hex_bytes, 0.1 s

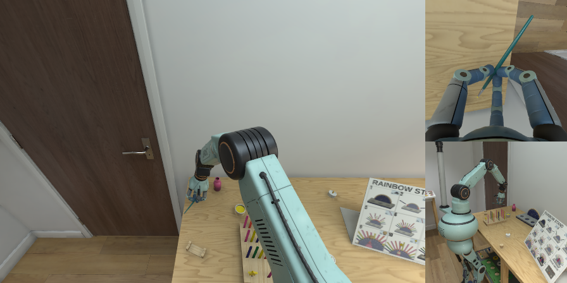R -86 702 517, -22 97 -6, -86 -17 48, 4, tips 0 -12 147, 7 6 144, -6 6 145. Base. Head -15 35. Camera 787, 0 57 82, 100 0 0

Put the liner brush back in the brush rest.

8937D57E682C7DF67CFFF800800800800800800800800800800800800800800
